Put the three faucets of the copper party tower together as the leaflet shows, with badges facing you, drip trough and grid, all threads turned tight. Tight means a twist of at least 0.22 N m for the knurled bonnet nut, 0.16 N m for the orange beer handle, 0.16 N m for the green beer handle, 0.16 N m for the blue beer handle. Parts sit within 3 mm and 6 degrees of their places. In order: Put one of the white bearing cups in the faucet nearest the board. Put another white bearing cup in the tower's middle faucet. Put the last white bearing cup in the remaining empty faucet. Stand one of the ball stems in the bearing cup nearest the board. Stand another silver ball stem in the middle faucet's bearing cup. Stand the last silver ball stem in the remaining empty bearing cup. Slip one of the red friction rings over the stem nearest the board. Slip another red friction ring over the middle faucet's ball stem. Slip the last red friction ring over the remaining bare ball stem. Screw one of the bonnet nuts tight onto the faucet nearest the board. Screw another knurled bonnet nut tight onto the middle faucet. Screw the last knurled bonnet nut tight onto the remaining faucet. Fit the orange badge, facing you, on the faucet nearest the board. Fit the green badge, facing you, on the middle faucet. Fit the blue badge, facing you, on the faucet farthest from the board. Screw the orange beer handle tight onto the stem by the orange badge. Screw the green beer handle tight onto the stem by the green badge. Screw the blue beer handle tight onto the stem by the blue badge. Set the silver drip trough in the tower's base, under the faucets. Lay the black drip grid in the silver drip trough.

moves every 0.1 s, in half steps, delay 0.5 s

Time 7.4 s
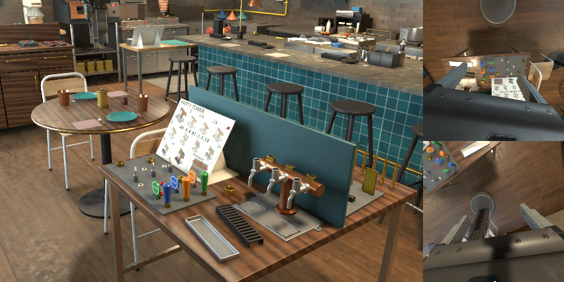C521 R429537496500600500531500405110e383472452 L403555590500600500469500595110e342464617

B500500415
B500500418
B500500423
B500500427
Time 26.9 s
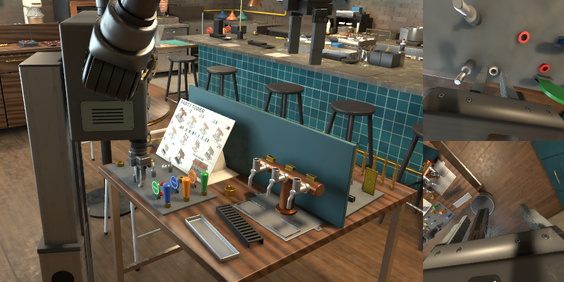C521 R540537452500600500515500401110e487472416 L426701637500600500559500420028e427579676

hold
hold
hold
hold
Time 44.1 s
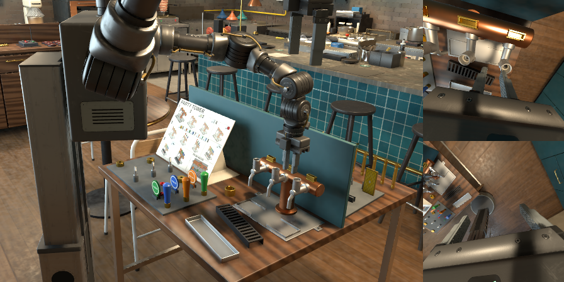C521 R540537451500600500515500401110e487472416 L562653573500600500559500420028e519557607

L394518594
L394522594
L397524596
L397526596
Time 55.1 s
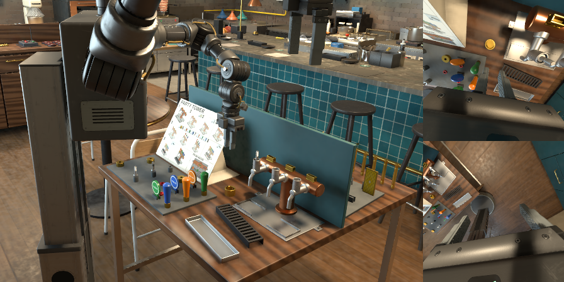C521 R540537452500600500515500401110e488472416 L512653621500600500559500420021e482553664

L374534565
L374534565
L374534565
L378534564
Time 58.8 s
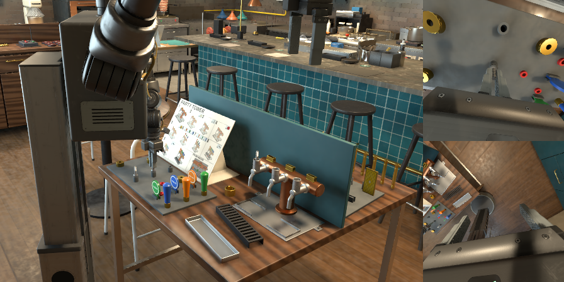C521 R539537452500600500515500401110e487472416 L435693661500600500559500420008e425563680

L561448461
L587458446
L609460434
L619458428
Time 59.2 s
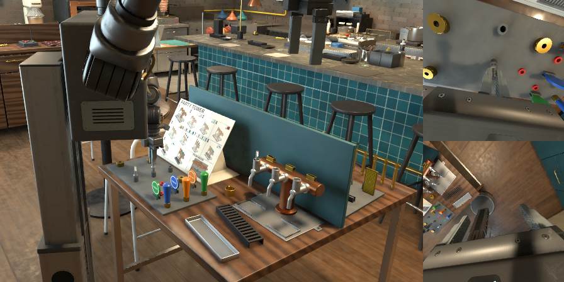C521 R540537452500600500515500401110e487472416 L436687661500600500560500420008e422560681

L621456426
L620456424
L618454425
L619454422
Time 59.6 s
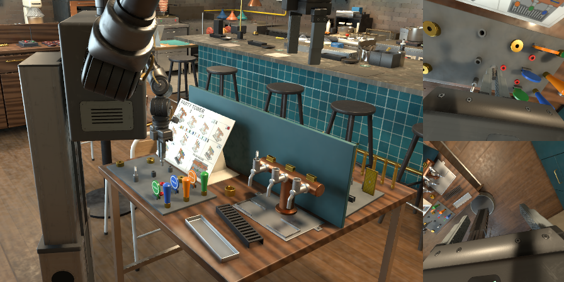C521 R539537452500600500515500401110e487472416 L449677652500600500560500420008e421557681

L620454424
L620456424
L620456424
L620456424e625474433
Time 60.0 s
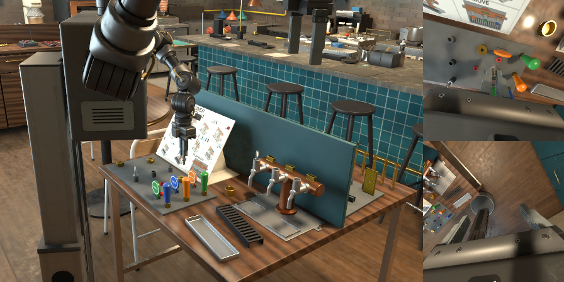C521 R540537452500600500515500401110e487472416 L470670639501600500559500420008e440562679

L619454422e626452422
L618454425e614446418
L618454425
L619454427e587458412
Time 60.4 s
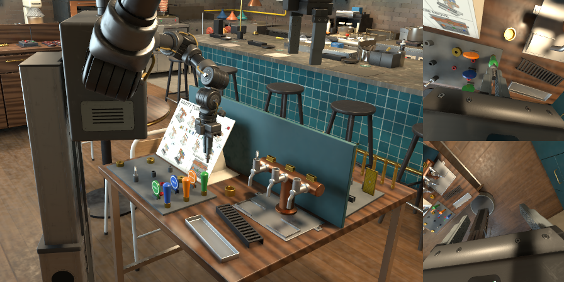C521 R540537452500600500515500401110e487472416 L497659622500600500559500420008e466565671

L618454425e583452403
L616456430e575456401
L597462438e557470411
L578472449e544468422
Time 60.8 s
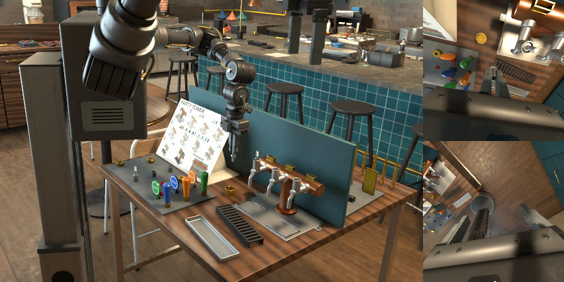C521 R540537452500600500515500401110e487472416 L521650607500600500560500420008e491557656

L556490465e530480437
L535514480e519500456
L515524493
L504522499
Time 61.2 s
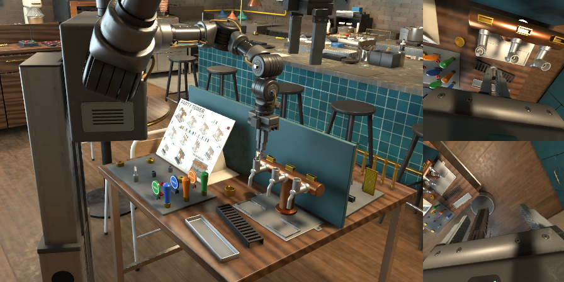C521 R540537452500600500515500401110e487472417 L542642594500600500559500420008e507548637

L499518503
L498512501
L500506500
hold
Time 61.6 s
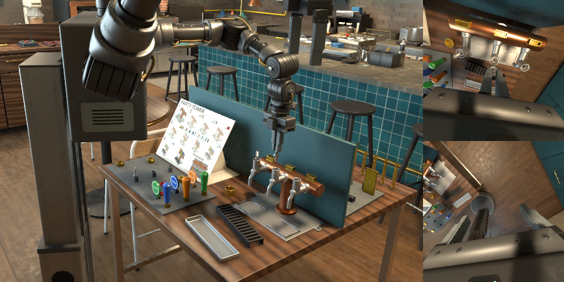C521 R540537451500600500515500401110e487472416 L555641586500600500559500420008e514545624

L500500500
hold
hold
hold
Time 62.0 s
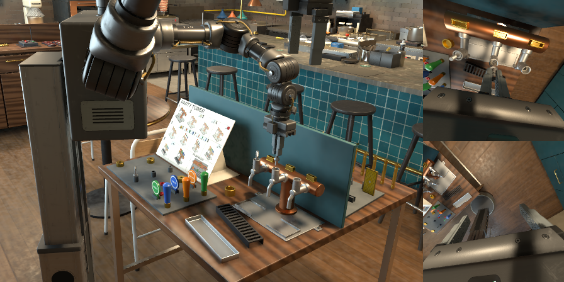C521 R540537452500600500515500401110e488472416 L555644586500600500559500420008e515548623

L500510500
L500522500
L500530500
L500530500
L500528500
L500524500
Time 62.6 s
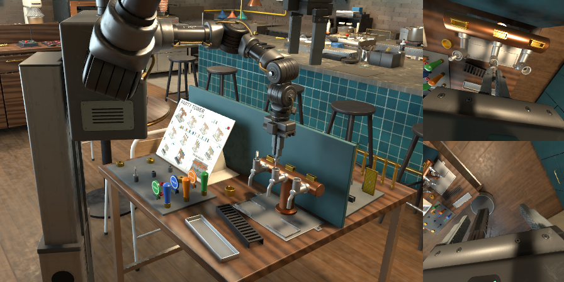C521 R540537452500600500515500401110e488472416 L555645586500600500559500420008e515548623

L499520498
L500514500
L498512501
L498510501
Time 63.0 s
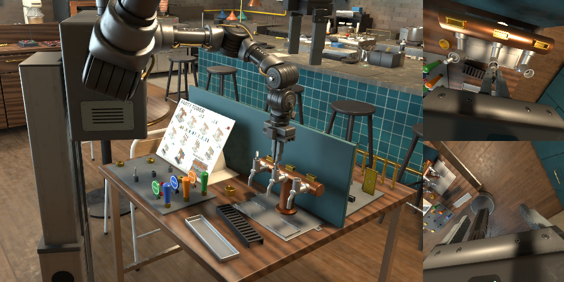C521 R540537452500600500515500401110e488472416 L555650586500600500559500420008e515552622

hold
hold
hold
L500500500500500500514
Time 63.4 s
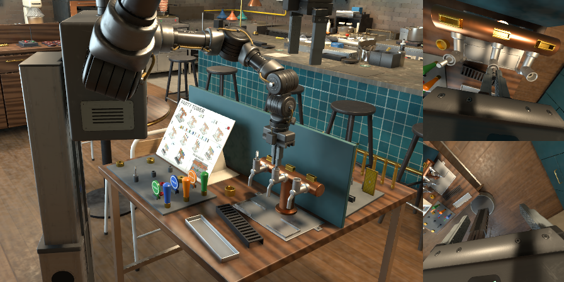C521 R540537452500600500515500401110e488472416 L555654586500600500559500420008e515555621

hold
hold
hold
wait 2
L500488500
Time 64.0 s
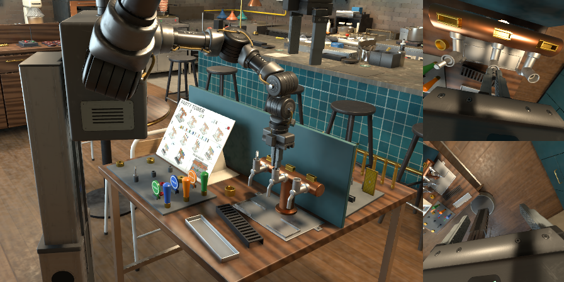C521 R540537452500600500515500401110e488472416 L555655586500600500560500420008e515555621

L500466500
L497452503
L491452505
L472468511
L450492521
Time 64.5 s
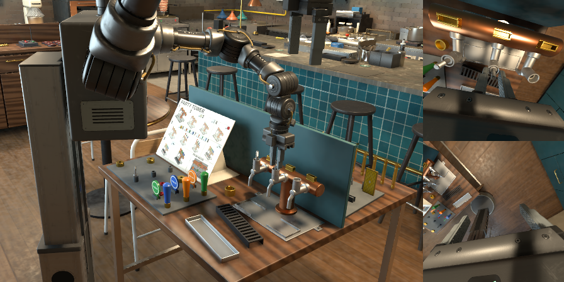C521 R540537452500600500515500401110e488472416 L555655586500600500560500420022e515556621

L424512536e470500563
L400522548
L382524556
L372526558
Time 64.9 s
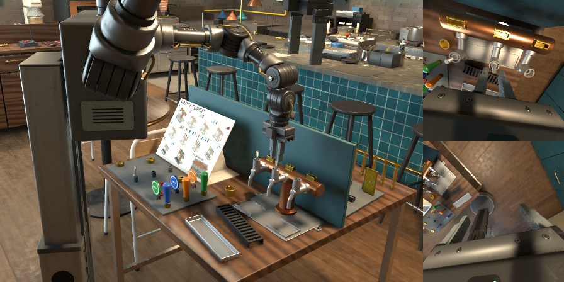C521 R540537452500600500515500401110e488472416 L554648586500600500560500420022e515551624

L370528558
L366528560e426516582
L366528560
L370526558
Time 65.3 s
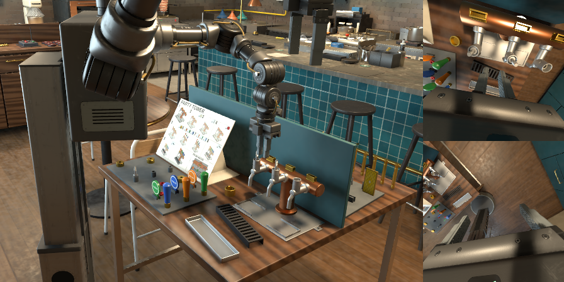C521 R540537451500600500515500401110e487472416 L541648592501600500559500420022e509550635

L369530561
L369528561
L369528561
L368526559
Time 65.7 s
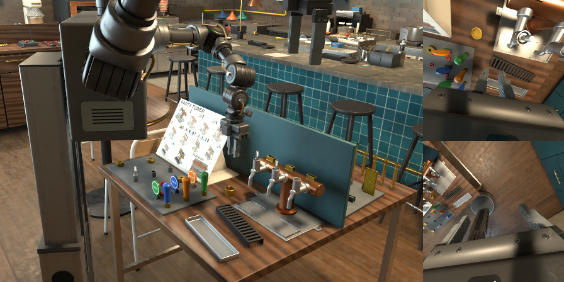C521 R539537452500600500515500401110e487472416 L514654604501600500560500420022e495554653

L368528559
L368528559
L370526558
L368526559
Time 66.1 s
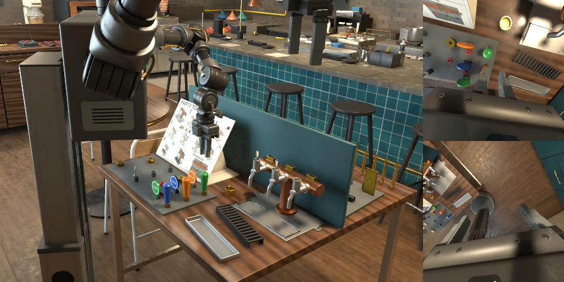C521 R540537452500600500515500401110e488472416 L488659616500600500560500420022e475559668

L369526561
L370526560
L380526557
Re501500502 L394528550e454468496
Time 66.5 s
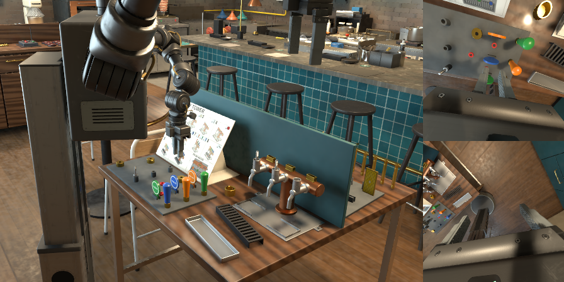C521 R540537452500600500515500401110e488472416 L462665628500600500560500420022e446561679

L424534536e491494497
L453544522
L479544511
L494530502
